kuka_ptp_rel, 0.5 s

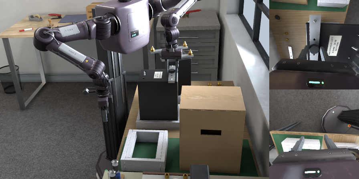R joints 79 113 -121 137 -56 -25 -115, 180 -369 890, 0 1 -100, -63 77 0, 70. L joints 113 19 -111 125 -67 11 132, 333 34 1030, 0 0 -100, -88 -47 0, 43. Torso joints 810. Base. Camera 1279 -1405 1790, -58 68 -45, 78 62 -7

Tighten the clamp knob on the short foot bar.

L: PTP_REL {A1 -0.04, A2 -0.01, A3 -0.09, A4 -0.01, A5 0.03, A6 -0.01, A7 -0.23}
L: GRIP(24.8)
